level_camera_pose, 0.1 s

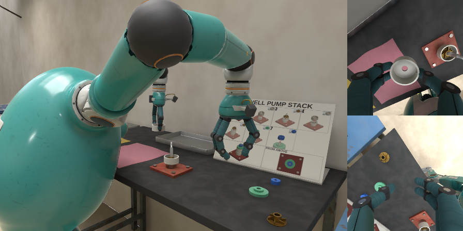R 159 186 607, 1 100 0, -97 1 -23, 39, tips 0 -29 145, 12 27 146, -12 27 146. L -63 208 1049, -1 100 0, 22 1 -98, 49, tips 0 33 145, 12 -33 146, -12 -33 146. Base. Camera 356, 0 15 99, 100 -1 0
R540547402501600500403501477039t500500500i500500500m500500500 L484552512499600500522501402049t500500500i500500500m500500500 B500500500

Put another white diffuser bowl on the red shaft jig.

R540546402501600500403501477040 L489552499499600500522500402034t500477493i500519496m500519496
